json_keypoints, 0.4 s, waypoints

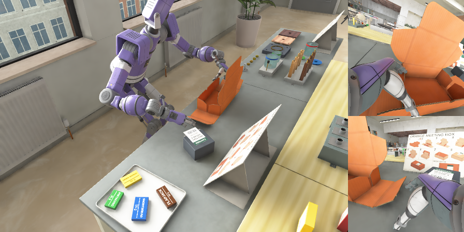R 493 -309 33, 17 56 -81, 98 -10 15, 96, tips 15 -9 124, 24 102 125, 6 102 126, -10 40 66. L 552 128 79, -1 -79 -61, -100 2 -1, 96, tips 14 18 119, 24 -99 126, 6 -107 125, -10 -40 66. Base. Camera 969 -1257 925, -39 68 -62, 88 48 -3
{"right": {"points": [472.2, -376.2, 130.2, 436.0, -303.6, 24.5, 550.2, -314.8, 41.3], "thumb": [15.0, -9.0, 124.0], "index": [23.8, 102.3, 125.5], "middle": [6.3, 102.3, 125.6], "ring": [-10.0, 40.0, 66.1]}, "left": {"points": [553.1, 222.4, 153.0, 494.1, 128.5, 79.0, 610.1, 126.7, 79.8], "thumb": [14.1, 17.9, 119.3], "index": [24.0, -98.5, 126.1], "middle": [6.2, -107.3, 125.0], "ring": [-9.8, -40.4, 66.0]}, "base": [0.0, 0.0, 0.000]}

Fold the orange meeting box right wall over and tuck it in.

{"right": {"points": [488.8, -344.1, 119.4, 438.6, -271.8, 19.5, 553.5, -283.0, 20.4], "thumb": [15.0, -9.1, 124.7], "index": [23.2, 102.4, 125.8], "middle": [6.4, 102.4, 125.6], "ring": [-9.9, 39.8, 65.8]}, "left": {"points": [554.3, 222.3, 149.4, 494.2, 128.9, 75.8, 610.2, 126.7, 75.2], "thumb": [12.7, 15.4, 120.0], "index": [20.0, -99.5, 126.1], "middle": [8.1, -101.9, 126.1], "ring": [-10.0, -40.3, 66.3]}, "base": [-0.1, 0.0, 0.000]}
